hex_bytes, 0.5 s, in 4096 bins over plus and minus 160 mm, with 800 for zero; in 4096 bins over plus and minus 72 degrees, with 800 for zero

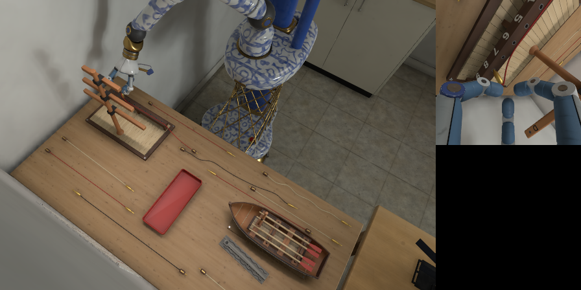R -341 1035 789, -32 81 -50, -33 -59 -74, 18, tips 0 -17 132, 15 9 133, -15 8 133. Base. Camera 1152, 5 88 47, 100 -6 0

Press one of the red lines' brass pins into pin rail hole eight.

7F9811800AF18AB70FFFC80087380A7907C58028717CA801800800800
